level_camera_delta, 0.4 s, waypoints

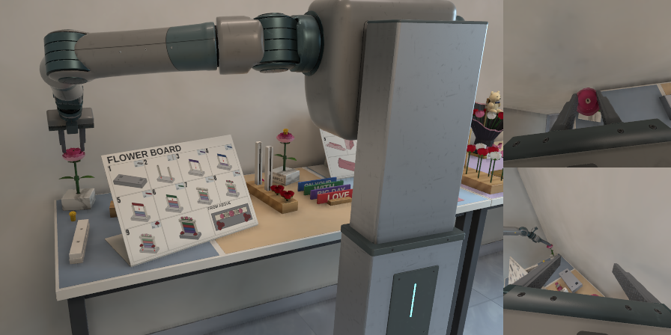R 200 100 1623, -91 35 21, 31 25 92, 128. L -588 376 1363, -26 79 56, 91 0 42, 45. Base. Camera 585, 0 31 95, 100 -1 0

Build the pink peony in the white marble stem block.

R500500500500500500500 L500500500500500500518 B500500500
